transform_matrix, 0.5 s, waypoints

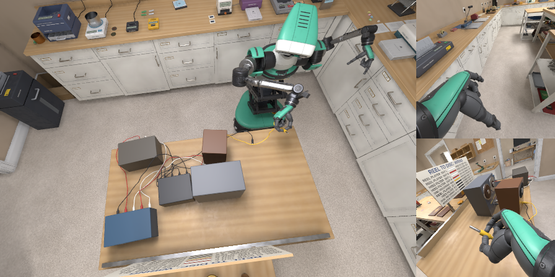R 705 -194 232, 82 8 -57, 9 -100 -2, 0, tips 17 35 106, 18 56 108, 6 45 62, -10 43 56, -22 42 50. L 258 448 139, 27 -41 -87, -83 -55 1, 72, tips 15 12 123, 15 -106 123, 6 -43 75, -10 -40 67, -21 -39 60. Base. Camera 1108 -587 1110, -43 0 -90, 10 99 -5
right matrix: 0.570 0.085 0.817 0.705 0.035 -0.996 0.080 -0.194 0.821 -0.017 -0.571 0.232; gripper: 0.000; thumb: 0.017 0.035 0.106; index: 0.018 0.056 0.108; middle: 0.006 0.045 0.062; ring: -0.010 0.043 0.056; little: -0.022 0.042 0.050
left matrix: 0.486 -0.832 0.267 0.258 -0.724 -0.554 -0.410 0.448 0.489 0.006 -0.872 0.139; gripper: 0.072; thumb: 0.015 0.012 0.123; index: 0.015 -0.106 0.123; middle: 0.006 -0.043 0.075; ring: -0.010 -0.040 0.067; little: -0.021 -0.039 0.060
base: 0.000 0.000 0.000

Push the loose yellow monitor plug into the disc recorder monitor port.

right matrix: 0.332 0.265 0.905 0.684 0.074 -0.964 0.255 -0.204 0.940 -0.017 -0.340 0.338; thumb: 0.019 0.048 0.100; index: 0.021 0.044 0.101; little: -0.022 0.043 0.050
left matrix: 0.486 -0.832 0.267 0.259 -0.724 -0.554 -0.410 0.448 0.489 0.005 -0.872 0.139
